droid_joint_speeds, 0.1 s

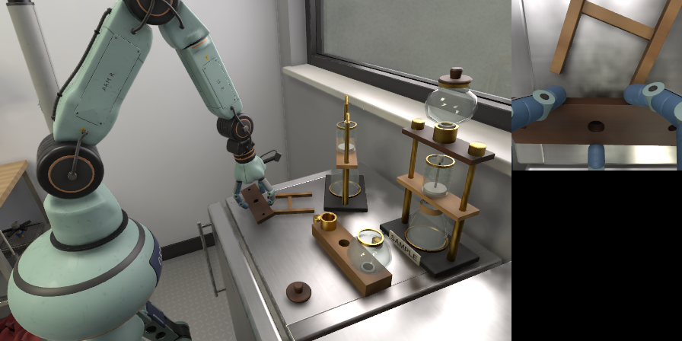R joints -12 30 127 -11 9 144, 414 84 37, 17 2 -98, -52 -85 -11, 67, tips 0 -40 146, 34 17 145, -40 23 146. Torso joints 314. Base. Camera 197 -715 589, 23 85 -48, 94 -32 -11

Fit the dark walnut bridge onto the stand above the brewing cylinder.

[-0.01, -0.13, 0.00, 0.09, 0.15, -0.22, 0.63, 0.000, 0.000, 0.000, 0.000, 0.000, 0.000, 0.000, 0.000, 0.000, 0.000, 0.000, 0.000, 0.00]
